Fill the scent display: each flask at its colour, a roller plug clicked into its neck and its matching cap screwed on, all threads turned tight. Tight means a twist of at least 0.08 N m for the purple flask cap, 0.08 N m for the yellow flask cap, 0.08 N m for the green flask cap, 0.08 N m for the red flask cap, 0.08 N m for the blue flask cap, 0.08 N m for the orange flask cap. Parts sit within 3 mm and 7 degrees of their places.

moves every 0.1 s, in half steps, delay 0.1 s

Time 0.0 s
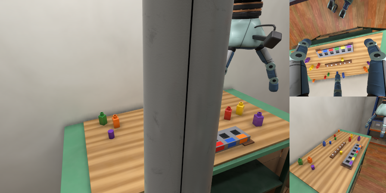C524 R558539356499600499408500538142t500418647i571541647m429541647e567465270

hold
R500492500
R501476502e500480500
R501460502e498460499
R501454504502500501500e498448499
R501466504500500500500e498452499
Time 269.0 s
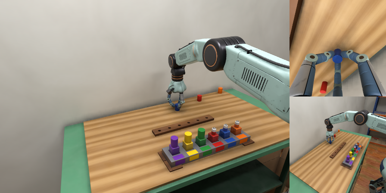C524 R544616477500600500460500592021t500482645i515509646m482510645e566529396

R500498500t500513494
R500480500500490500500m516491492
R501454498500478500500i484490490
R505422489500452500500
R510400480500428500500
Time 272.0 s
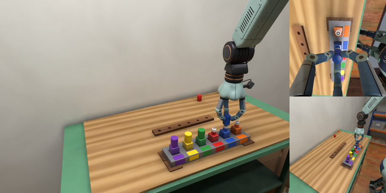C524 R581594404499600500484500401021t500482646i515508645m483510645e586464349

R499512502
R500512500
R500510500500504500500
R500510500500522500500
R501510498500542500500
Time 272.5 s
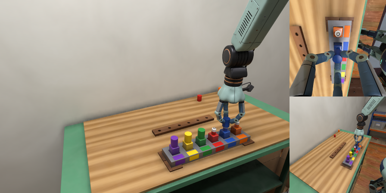C524 R581597405499600500477500403021t500482646i515508645m483510645e585465352

R501510498500564500500
R499508498500584500500t500515492i483489490m516489491
R499506498500598500500t500517491i481487488m519487489
R499506498500608500500t500519489i478486485m521486486
R497506497502610501500t500520489
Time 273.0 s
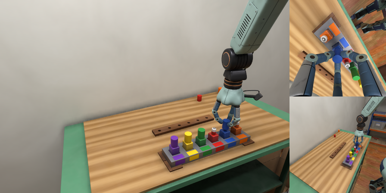C524 R581599404500600500414500449020t500482646i515508645m483509645e585466353

R496506499502610501500
R498504499500608500500
R498504499500610500500
R496502499500610500500
R496502501500610500500
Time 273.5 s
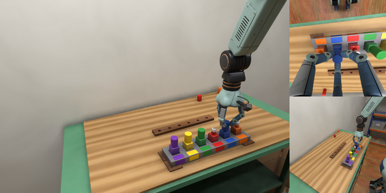C524 R580600404502600500412501548020t500482645i515508645m483509645e584466353

R498502501500610500500
R498502501502612501500
R498502501502612501500
R498502501502610501500
R499502504499610502500
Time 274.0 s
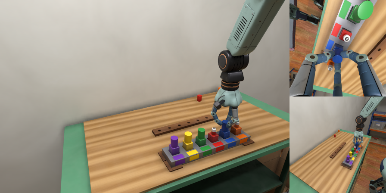C524 R580600404502600499496501600020t500483645i515508645m483509645e584467354

R499502504499612502500
R499502502502610501500
R501502502502610501500
R501502502500612500500
R501502502500612500500
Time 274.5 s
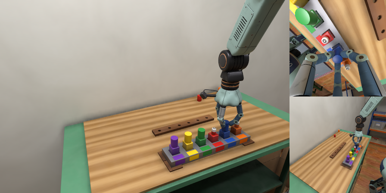C524 R580600405501600498584500554020t500482645i515508645m483509645e584467355

R501502502502612501500
R504502501502610501500
R504502501502610501500
R502502501500612500500
R502502501500612500500
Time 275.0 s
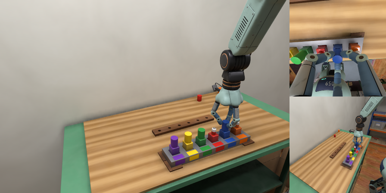C524 R580600405500600499589500455020t500482645i515508645m483509645e585467355

R502502499502610501500
R502502499502610501500
R501502498500598500500
R500502500500556500500
R500500500
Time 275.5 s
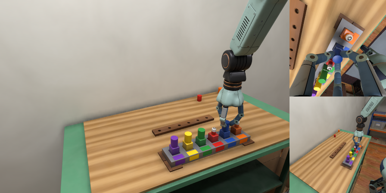C524 R581600405499600500524500403020t500482645i515508645m483509645e585467355

hold
Rt501516491i483488489m516488490
Rt501509496i490493495m509493496
R498500499500494500500t500502499i497498499m502498499
R498498499500482500500t500499500i501501500m499501500
R498498499500458500500t500497500i503502500m498502500
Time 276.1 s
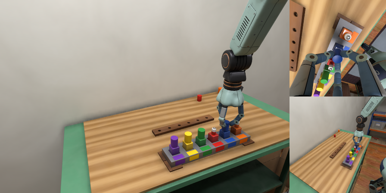C524 R581600405499600500529500404023t500481646i516509646m481510646e585467354

R498498499501430498500t500497500m498502500
R498498499501406498500
R500498500500392500500m499500500
R500500500500386500500m501499500
R500500500501386498500
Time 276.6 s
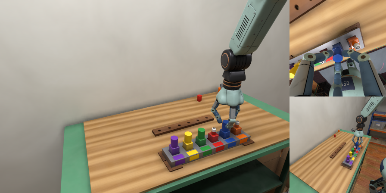C524 R581600405500600500592500460028t500478646i518510646m480511645e585467354

R500500500501384498500
R500500500500384500500
R500500500498386499500
R500500500498384499500
R500500500500384500500
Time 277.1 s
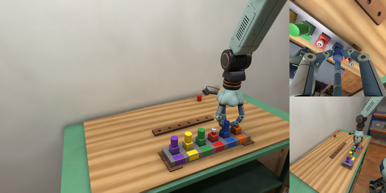C524 R580600405500600500578500562028t500478646i518510646m481511645e585467354

R500500500500384500500
R500500500501386498500t500498500i503502500m499501500
R500500500501384498500
R500500500500386500500m498501501
R500500500498384499500t500499501i502501501m498501501
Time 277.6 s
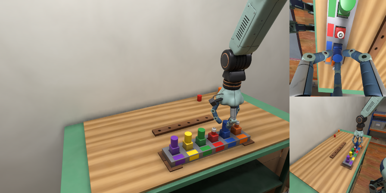C524 R580600405500600500482500598032t500476646i521512646m480511646e585467354

R500500500499386498500t500499501
R500500500501386498500
R500500500500384500500m499501500
R500500500498384499500
R500500500501386498500
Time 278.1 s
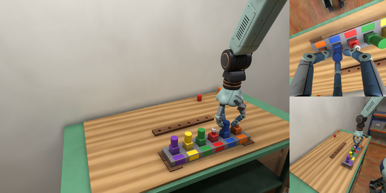C524 R581600405500600500405500530035t500475647i522512647m478513646e585467354

R500500500500386500500
R500500500500384500500
R500500500501384498500
R500500500501384498500
R500500500499384498500
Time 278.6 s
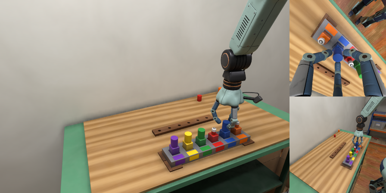C524 R581599405500600500429500430035t500475647i522512647m478513646e585467354

R500500500498386499500
R500500500500400500500
R500500500500444500500
R500500500500482500500
hold
